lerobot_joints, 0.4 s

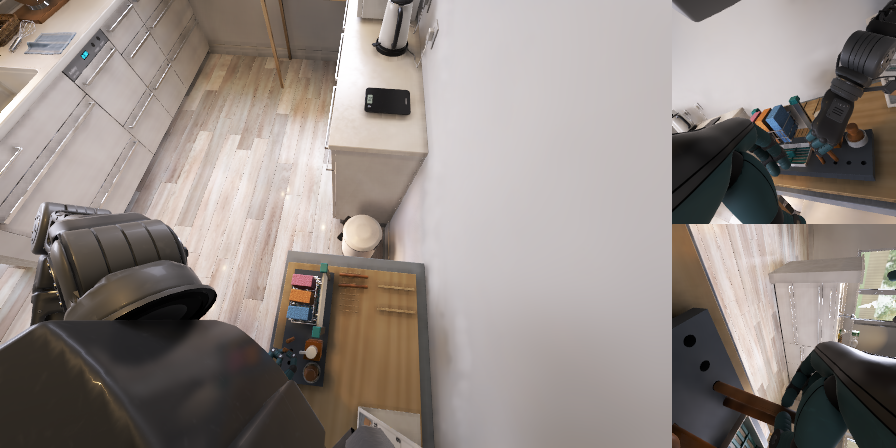R joints -2 37 -99 119 -38 -32 -34, 29 77 123, 66 44 -61, -63 77 -13, 1, tips 18 34 107, 19 56 108, 7 44 67, -10 42 60. L joints -41 56 -108 121 -102 -98 112, -150 163 243, 19 -9 -98, -97 11 -20, 52, tips 15 -13 125, 23 -81 126, 7 -80 125, -10 -40 66. Torso joints 707. Base. Camera 197 45 887, 25 30 -92, 77 -64 0
{"right_j1.pos": -1.8, "right_j2.pos": 37.5, "right_j3.pos": -99.2, "right_j4.pos": 119.0, "right_j5.pos": -38.2, "right_j6.pos": -31.6, "right_j7.pos": -33.9, "right_grip.pos": 1, "right_thumb_x.pos": 17.6, "right_thumb_y.pos": 33.6, "right_thumb_z.pos": 106.9, "right_index_x.pos": 18.6, "right_index_y.pos": 55.8, "right_index_z.pos": 107.8, "right_middle_x.pos": 6.7, "right_middle_y.pos": 43.9, "right_middle_z.pos": 67.3, "right_ring_x.pos": -10.0, "right_ring_y.pos": 41.6, "right_ring_z.pos": 60.3, "left_j1.pos": -40.9, "left_j2.pos": 56.2, "left_j3.pos": -108.5, "left_j4.pos": 120.7, "left_j5.pos": -102.0, "left_j6.pos": -98.2, "left_j7.pos": 111.7, "left_grip.pos": 54, "left_thumb_x.pos": 14.8, "left_thumb_y.pos": -13.4, "left_thumb_z.pos": 124.6, "left_index_x.pos": 23.4, "left_index_y.pos": -80.5, "left_index_z.pos": 125.6, "left_middle_x.pos": 6.6, "left_middle_y.pos": -80.3, "left_middle_z.pos": 125.1, "left_ring_x.pos": -9.8, "left_ring_y.pos": -40.2, "left_ring_z.pos": 66.0, "t1.pos": 706.9, "forward.pos": 0.0, "left.pos": 0.0, "turn_left.pos": 0.0}

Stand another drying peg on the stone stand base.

{"right_j1.pos": -1.3, "right_j2.pos": 35.3, "right_j3.pos": -99.0, "right_j4.pos": 116.7, "right_j5.pos": -37.1, "right_j6.pos": -31.4, "right_j7.pos": -34.1, "right_grip.pos": 0, "right_thumb_x.pos": 18.3, "right_thumb_y.pos": 37.6, "right_thumb_z.pos": 104.9, "right_index_x.pos": 18.9, "right_index_y.pos": 52.8, "right_index_z.pos": 106.0, "right_middle_x.pos": 6.6, "right_middle_y.pos": 43.9, "right_middle_z.pos": 67.5, "right_ring_x.pos": -10.0, "right_ring_y.pos": 41.6, "right_ring_z.pos": 60.4, "left_j1.pos": -40.9, "left_j2.pos": 56.2, "left_j3.pos": -108.5, "left_j4.pos": 120.7, "left_j5.pos": -102.0, "left_j6.pos": -98.2, "left_j7.pos": 111.7, "left_grip.pos": 54, "left_thumb_x.pos": 14.8, "left_thumb_y.pos": -13.4, "left_thumb_z.pos": 124.5, "left_index_x.pos": 23.4, "left_index_y.pos": -80.5, "left_index_z.pos": 125.6, "left_middle_x.pos": 6.5, "left_middle_y.pos": -79.6, "left_middle_z.pos": 124.7, "left_ring_x.pos": -9.8, "left_ring_y.pos": -40.2, "left_ring_z.pos": 65.8, "t1.pos": 706.9, "forward.pos": -0.1, "left.pos": 0.0, "turn_left.pos": 0.0}
